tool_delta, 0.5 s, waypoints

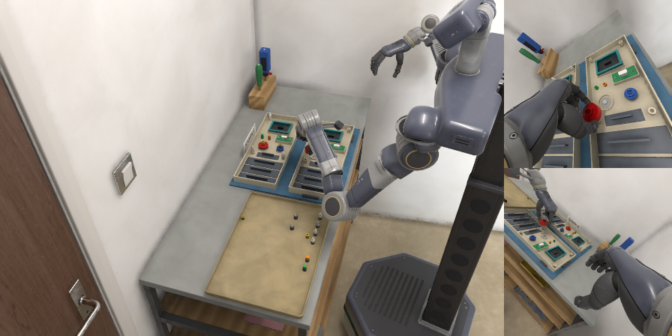R 475 997 1657, -21 97 -14, -98 -21 0, 66, tips 14 6 125, 21 87 126, 4 87 125, -12 88 122, -28 89 109. L 162 1144 1394, 0 100 2, -4 2 -100, 22, tips 14 -21 124, 16 -71 125, 6 -45 63, -10 -43 56, -22 -41 51. Base. Camera 1228, -3 66 75, 100 5 0

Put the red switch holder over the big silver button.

R500500500500500500501t500500500i500500500m500500500r500501500l501501500 L523466538500500503485t501486497i502514497m500501500r500500500l501501500 B500500500
